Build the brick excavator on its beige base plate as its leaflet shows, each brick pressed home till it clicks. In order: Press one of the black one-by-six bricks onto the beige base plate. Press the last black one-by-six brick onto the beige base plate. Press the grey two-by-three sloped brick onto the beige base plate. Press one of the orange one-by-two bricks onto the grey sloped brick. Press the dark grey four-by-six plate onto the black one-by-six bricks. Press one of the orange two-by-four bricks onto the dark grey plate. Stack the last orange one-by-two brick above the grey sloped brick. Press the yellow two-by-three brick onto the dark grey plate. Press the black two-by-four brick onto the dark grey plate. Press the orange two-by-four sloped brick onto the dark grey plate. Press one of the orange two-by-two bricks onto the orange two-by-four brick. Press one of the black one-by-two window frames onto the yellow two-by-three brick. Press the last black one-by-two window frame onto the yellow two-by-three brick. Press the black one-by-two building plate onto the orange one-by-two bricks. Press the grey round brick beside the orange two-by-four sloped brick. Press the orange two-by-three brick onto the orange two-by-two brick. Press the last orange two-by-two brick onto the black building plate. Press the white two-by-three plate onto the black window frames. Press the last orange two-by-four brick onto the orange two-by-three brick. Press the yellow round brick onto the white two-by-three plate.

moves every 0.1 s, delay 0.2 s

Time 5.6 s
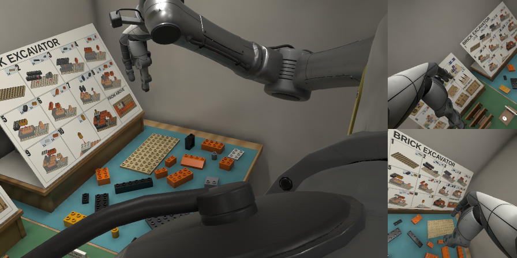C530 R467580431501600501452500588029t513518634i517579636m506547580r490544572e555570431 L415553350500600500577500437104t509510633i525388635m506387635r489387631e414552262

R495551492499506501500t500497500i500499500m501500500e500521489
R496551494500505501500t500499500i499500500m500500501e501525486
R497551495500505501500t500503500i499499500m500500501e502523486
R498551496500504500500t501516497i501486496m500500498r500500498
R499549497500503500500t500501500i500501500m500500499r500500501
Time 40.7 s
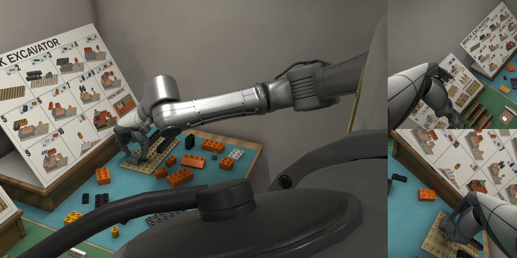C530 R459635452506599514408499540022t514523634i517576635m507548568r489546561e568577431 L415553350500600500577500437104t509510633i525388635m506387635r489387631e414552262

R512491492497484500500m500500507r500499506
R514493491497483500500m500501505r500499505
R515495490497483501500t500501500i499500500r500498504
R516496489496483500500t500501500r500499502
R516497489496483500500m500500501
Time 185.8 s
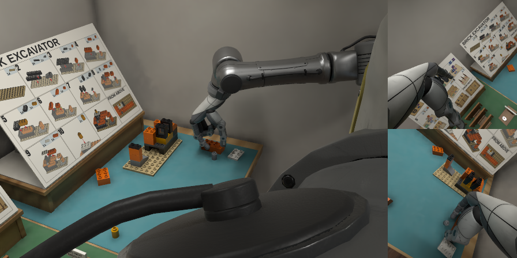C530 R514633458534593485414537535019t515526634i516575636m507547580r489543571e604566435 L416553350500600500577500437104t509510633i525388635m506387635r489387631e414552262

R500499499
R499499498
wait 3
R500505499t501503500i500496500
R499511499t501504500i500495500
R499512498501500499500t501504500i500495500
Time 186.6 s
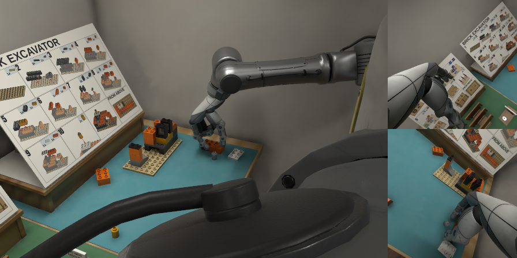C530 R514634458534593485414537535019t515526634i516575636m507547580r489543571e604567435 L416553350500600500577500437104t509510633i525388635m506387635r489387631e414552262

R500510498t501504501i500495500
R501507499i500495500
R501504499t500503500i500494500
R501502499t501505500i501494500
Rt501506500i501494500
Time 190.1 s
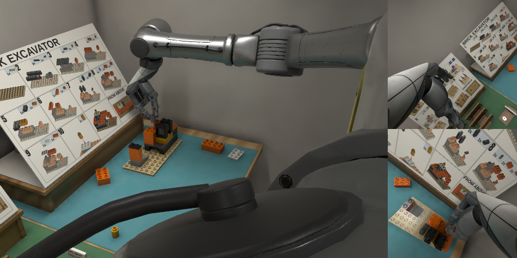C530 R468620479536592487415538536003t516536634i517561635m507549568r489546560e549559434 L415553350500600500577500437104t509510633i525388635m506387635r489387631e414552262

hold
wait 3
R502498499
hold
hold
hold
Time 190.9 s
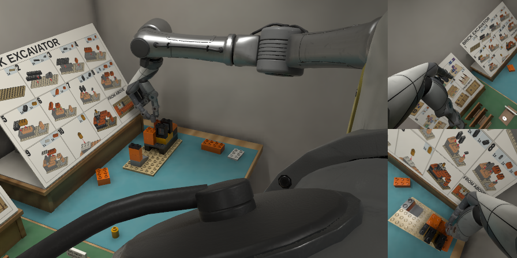C530 R469620479535593487415538536003t516535634i517562635m507548569r489546561e549559434 L415553350500600500577500437104t509510633i525388635m506387635r489387631e414552262

hold
R502499499502500501500
R503499499503500502500
R504503499
R503508499
R501510500
R500510500
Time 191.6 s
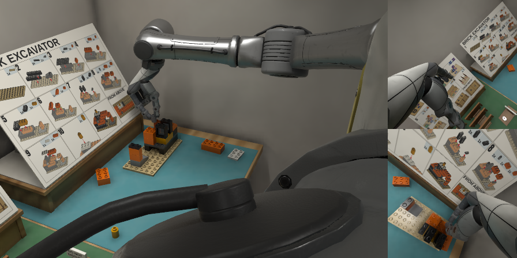C530 R469621479534593489414535537003t516535634i517562635m507548569r489546561e552561434 L416553350500600500577500437104t509510633i525388635m506387635r489387631e414552262

R501507500
R501504499
R501502499
R501501499
R500500499
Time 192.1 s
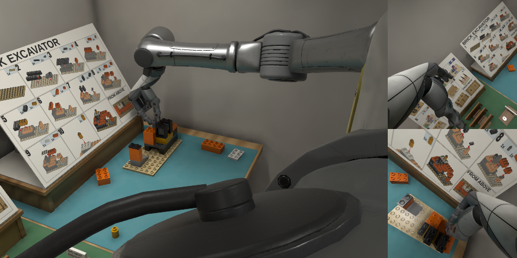C530 R469625479534593489414536537003t516535634i517562635m507548569r489546561e551563433 L415553350500600500577500437104t509510633i525388635m506387635r489387631e414552262

hold
R501499500
R503499500
R504499498
R503500497
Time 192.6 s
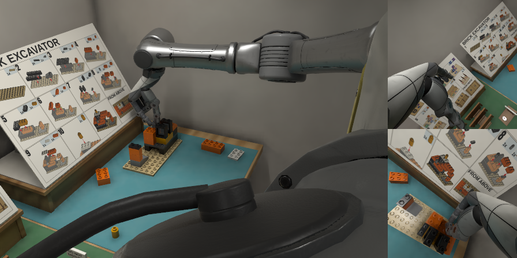C530 R469626480534593489414536537003t516535634i517561635m507548569r489546561e551563433 L415553350500600500577500437104t509510633i525388635m506387635r489387631e414552262

R500500498
R499501499
R500502499
R501504499t501508498i501493497
R501505499t501510498i501491497
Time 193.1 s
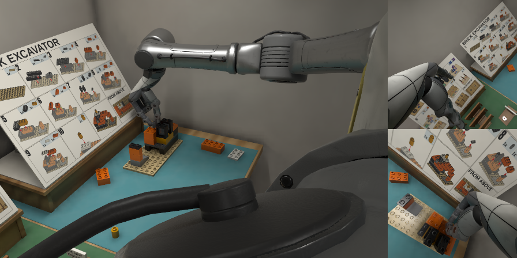C530 R469626479534593489414536537003t516535634i517561635m507548569r489546561e550563433 L416553350500600500577500437104t509510633i525388635m506387635r489387631e414552262

R501505499t501512497i501490497m500500499r500500499
R501504499t502515496i502490497
Ri502490496
Rt502517495i502488495
Rt503517495
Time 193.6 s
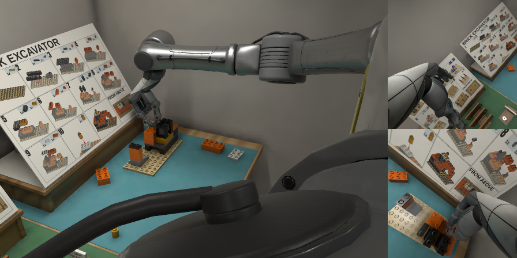C530 R469627480534593489414535537004t516534634i518559635m507548568r489546561e550563432 L416553349500600500577500437104t509510633i525388635m506387635r489387631e414552262

Rt502513496i501492497
R502501498t501504499i501497499
R502498498t500499500i500501500e500497501
hold
R501497499t500499500i500501500
R501492498t500499500
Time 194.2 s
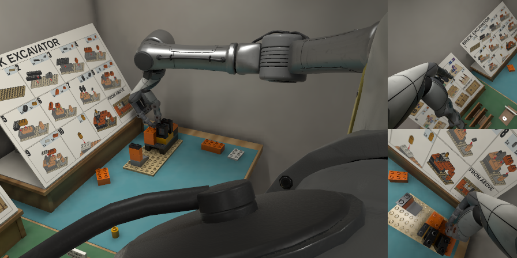C530 R469627479534593489414536537006t516532634i518561635m507548568r489546560e551562433 L415554350500600500577500437104t509510633i525388635m506387635r489387631e414552262

R501485498t500499500
R501480499
R501478499t500501500i499503500m500500502r500499503
R501485499t500502500i499504500m500499505r500499506
R501494499i499505500r500499506
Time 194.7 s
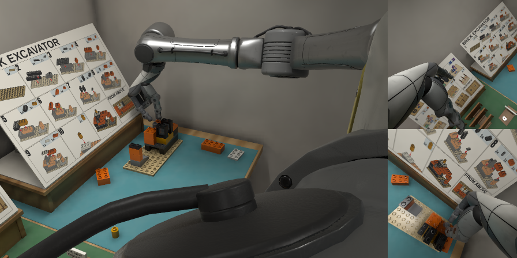C530 R469620479534594489414535537007t515532634i518562635m507548568r489546561e552560435 L415553350500600500577500437104t509510633i525388635m506387635r489387631e414552262

Rt500502500m499499507r500499506
Rm499500505r500498505
R501498499501499500500t500498500i500503500m500501504
R500495497502498501500t499494500i499506500m500500502
R499492494503496501500t498491500i499509501m500500502r500500501
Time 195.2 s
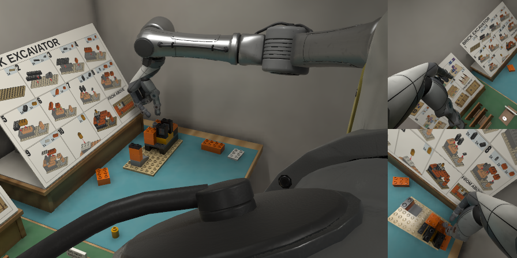C530 R469618479534593490414535536007t516534634i517567635m507547577r489543570e552559435 L415553350500600500577500437104t509510633i525388635m506387635r489387631e414552262

R497491488505493501500t498490500i499511501m500500502
R493492481506490502500t498489500i500511500m500500502
R489494474508488503500t499491500i500509500
R486496467509487504500
R484498463509486505500i500502500
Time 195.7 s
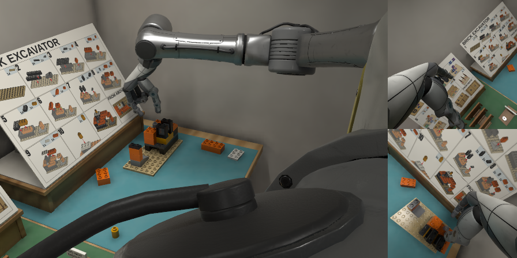C530 R466615473531595504408529527029t513519634i516582636m507547580r489543571e557560436 L415553350500600500577500437104t509510633i525388635m506387635r489387631e414552262

R483499462509485505500
R483502461509485505500e499509496
R483504461508486506500
R483505461508486506500
R484507461508486506500
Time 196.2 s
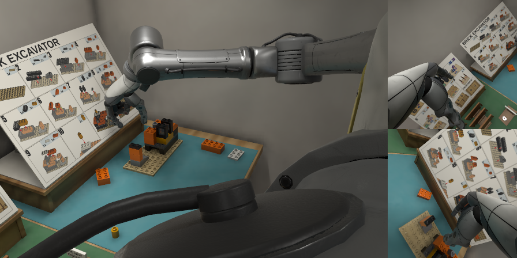C530 R456615454518594528402517505033t513517634i516584636m507547580r489543571e559566434 L415553350500600500577500437104t509510633i525388635m506387635r489387631e414552262

R484510463507485507500
R485513464507485508500
R487517467507486508500
R488521471507486508500
R493525479505488507500
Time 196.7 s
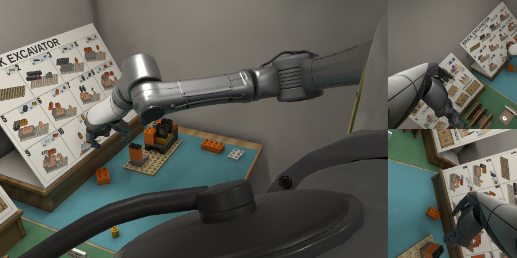C530 R445623433494589544403505478033t513517634i516584636m507547580r489543571e559575430 L415553350500600500577500437104t509510633i525388635m506387635r489387631e414552262

R497527487503491505500
R499523495502495503500
R501517499
R501509500
R501505500
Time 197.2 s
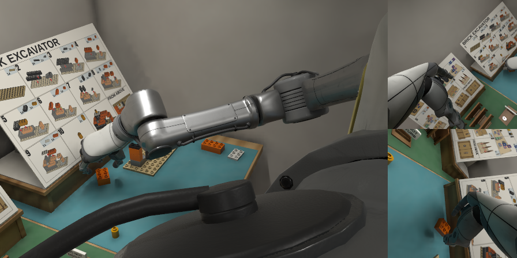C530 R442634429484586548406501467033t513517634i516584636m507547580r489543571e560584425 L415553350500600500577500437104t509510633i525388635m506387635r489387631e414552262

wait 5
R501499500
hold
hold
R501505499t500503500i500498500
R501511498500499500500t501506500i500495500
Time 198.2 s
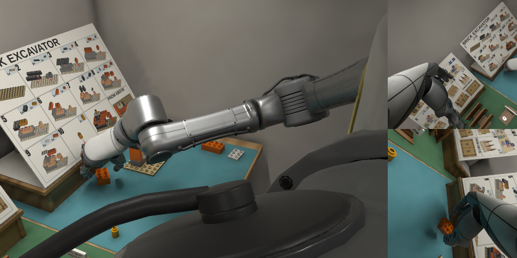C530 R442635429484587547406500467033t513517634i516584636m507547580r489543571e561584424 L415553350500600500577500437104t509510633i525388635m506387635r489387631e414552262

R501513498i500495500
R500510499t501505500i500494500
R501507499t501504500i500494500
R501505499t501504500i500494500
Rt501504500i500494500
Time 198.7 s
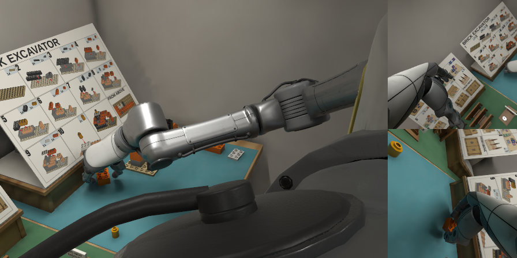C530 R442641429484587547406500466023t514523634i516578636m507547580r489543571e560587422 L415553350500600500577500437104t509510633i525388635m506387635r489387631e414552262

Rt501504500i500494500
Rt501504500i500494500
Rt500506498i500493498
Rt502520494i503480493m500500497r500500498
Rt504533488i506468486r500500497
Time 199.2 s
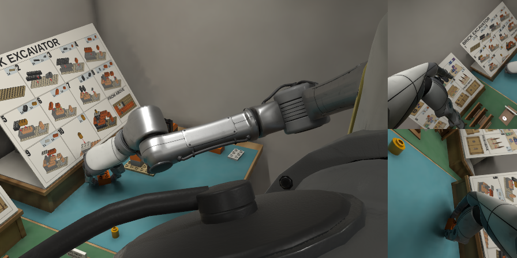C530 R442642429483587547406500466016t515527635i516572636m507547580r489543571e560587422 L415553350500600500577500437104t509510633i525388635m506387635r489387631e414552262

Rt504538485i507465484m500500496r500500497
Rt504538485i507465484m500500497r500500497
R501498500t504537485m500500497r500500497
R501493500t504537485m500500497r500500497
R501488499500501501500t504537485m500500497r500500497
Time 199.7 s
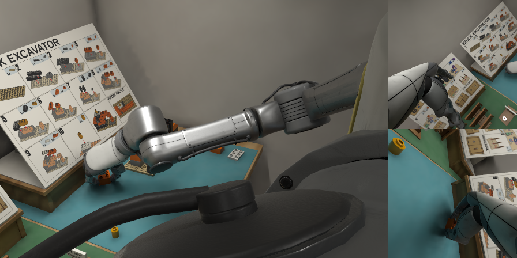C530 R442642429483587547406500466013t515529634i516570635m507547576r489543567e561587422 L415553350500600500577500437104t509510633i525388635m506387635r489387631e414552262

R501488498500506501500t504537485m500500497r500501497
R502492498500510500500t504537485m500500497r500501497
R502495496500514500500t504537485m500500497e491509490
R503496495500518500500t504537485m500500497r500501498
R503496494501519500500t504537485m500501498
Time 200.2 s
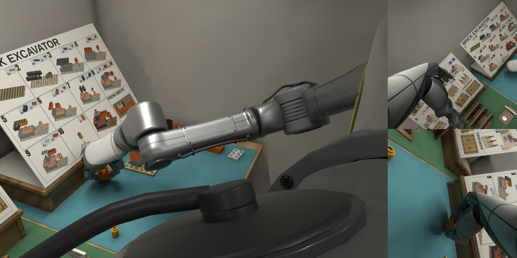C530 R443638428488587548403500476013t515529634i516570635m507547571r489544562e560589420 L415553350500600500577500437104t509510633i525388635m506387635r489387631e414552262

R504497495501519499500t504537485m500501498r500501499
R504499495501519499500t504537485r499502499
R504500495501519500500t504537485
R504502495501519500500t503537485
R504503495500519500500t503537485
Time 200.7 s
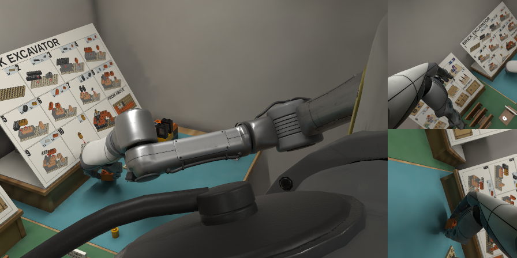C530 R445637426505587550401500511014t515529634i516570635m507548568r489546560e554596411 L415553350500600500577500437104t509510633i525388635m506387635r489387631e414552262

R503504496500517500500t503537485
R502505497501513499500t503537485
R501507498501508499500t503537485
R501509499501504500500t503537485
R502508500501502500500t503537485
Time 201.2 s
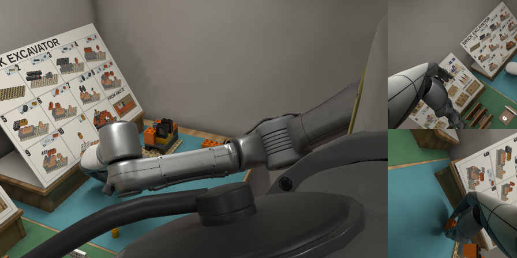C530 R447639424520587546408500539014t515529634i516570635m507548568r488547560e547600403 L415553349500600500577500437104t509510633i525388635m506387635r489387631e414552262

R501505500t503537485
Rt503537485
Rt503537485
R501501500t503537485
Rt503537485
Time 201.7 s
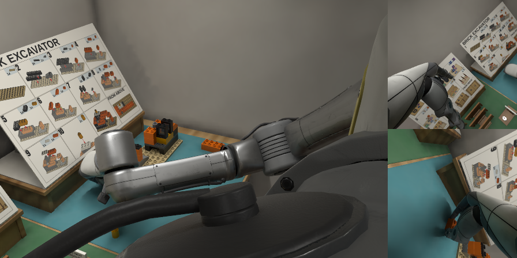C530 R447642424521586546409500541014t515529634i516570635m507548568r488547560e547601402 L415553349500600500577500437104t509510633i525388635m506387635r489387631e414552262

R501499500t503537485
Rt503537485
Rt503537485
Rt503537485
Rt502532489i506469487
Rt500514496i502486496
Rt500499500i500501500
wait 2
Rt500500499i500500499
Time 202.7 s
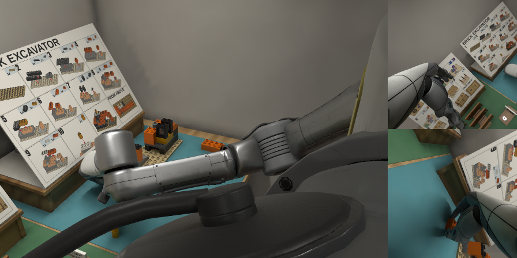C530 R447642424521586546409500541017t515527634i516571635m507548568r488547560e547601402 L415553349500600500577500437104t509510633i525388635m506387635r489387631e414552262

Rt500499500i500502500
Rt499495500i500506500m500499503r500499502
Rt499492500i501510500m500499506r501497506
Rt498491500i500510500m500499506r501497507
Rt499495500m500500507r501498507
Rm499500506r500499505
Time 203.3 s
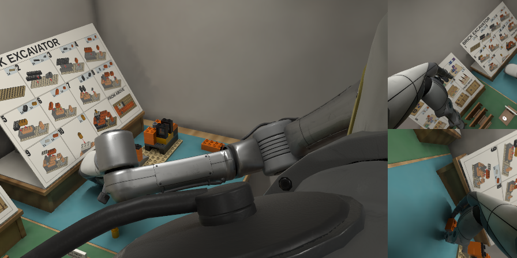C530 R447642424521586546409500541029t513519634i516582635m507547573r489544565e547601402 L415553349500600500577500437104t509510633i525388635m506387635r489387631e414552262

Rm499500505
R501495500r500500502
R501489500499500500500m500500502
R502482501497500501500
R502478502495500503500
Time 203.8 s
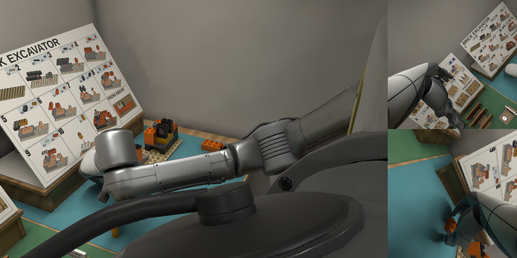C530 R447640424521586546409501541032t513517634i516584635m506547580r489543571e547600403 L415553349500600500577500437104t509510633i525388635m506387635r489387631e414552262

R503479506491500504500
R505482509487500505500
R507487512485500506500
R507491512485500507500
R507495513485500507500
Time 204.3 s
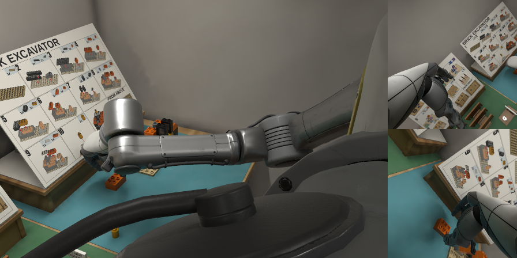C530 R448631427514595529409501541032t513517634i516584635m506547580r490543571e551599407 L415553349500600500577500437104t509510633i525388635m506387635r489387631e414552262

R507498512485499507500
R507500510487499506500
R505502508489500505500
R503505505492501504500e506499503
R502507502496500503500
